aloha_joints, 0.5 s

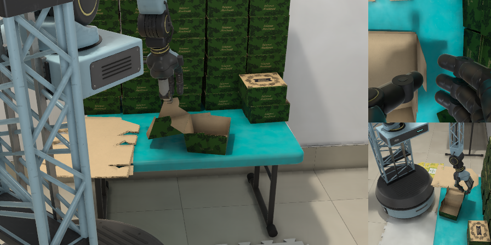R joints -24 56 -3 120 -1 -15 -7, 633 225 538, 32 7 -94, 81 50 31, 17, tips 0 -22 175, 30 20 178, 0 19 177, -30 20 178. Torso joints 369. Camera -630 -864 1273, 69 56 -45, 63 -77 0
[-0.412, 0.970, -0.051, 2.087, -0.025, -0.254, -0.117, 0.11, 0.000, -0.022, 0.175, 0.030, 0.020, 0.178, 0.000, 0.019, 0.177, -0.030, 0.020, 0.178, 0.369]

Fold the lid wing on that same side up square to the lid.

[-0.241, 0.790, 0.038, 2.069, -0.066, 0.150, -0.191, 0.34, 0.000, -0.040, 0.176, 0.030, 0.037, 0.178, 0.000, 0.037, 0.177, -0.030, 0.037, 0.178, 0.369]
